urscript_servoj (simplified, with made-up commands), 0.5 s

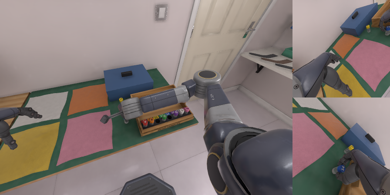R joints 23 85 -99 109 45 -77 84, 456 -15 49, 0 0 -100, 99 16 0, 19, tips 15 29 124, 23 63 125, 7 62 125, -10 41 61, -22 40 55. L joints 83 74 -57 111 83 -89 4, 420 340 193, 0 -1 -100, -96 29 0, 96, tips 15 12 123, 21 -106 124, 4 -106 125, -13 -107 122, -28 -104 102. Torso joints 455. Base. Camera 109 -24 557, 66 -21 -72, -31 -95 0
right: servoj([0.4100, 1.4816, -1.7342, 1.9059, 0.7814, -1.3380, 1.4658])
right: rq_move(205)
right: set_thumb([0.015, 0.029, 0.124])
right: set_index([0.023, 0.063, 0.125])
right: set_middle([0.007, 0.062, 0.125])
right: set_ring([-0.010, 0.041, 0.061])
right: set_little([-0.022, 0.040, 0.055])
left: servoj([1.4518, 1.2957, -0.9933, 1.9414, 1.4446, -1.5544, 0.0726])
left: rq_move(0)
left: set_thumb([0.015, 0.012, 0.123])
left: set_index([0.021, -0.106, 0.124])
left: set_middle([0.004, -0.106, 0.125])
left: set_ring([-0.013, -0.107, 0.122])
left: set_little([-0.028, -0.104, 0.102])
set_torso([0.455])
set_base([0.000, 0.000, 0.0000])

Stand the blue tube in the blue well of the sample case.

right: servoj([0.4129, 1.5190, -1.6748, 1.9184, 0.8421, -1.3730, 1.4382])
right: rq_move(246)
right: set_thumb([0.015, 0.034, 0.123])
right: set_index([0.024, 0.061, 0.125])
right: set_middle([0.007, 0.059, 0.125])
right: set_little([-0.022, 0.040, 0.054])
set_base([0.000, 0.000, -0.0001])
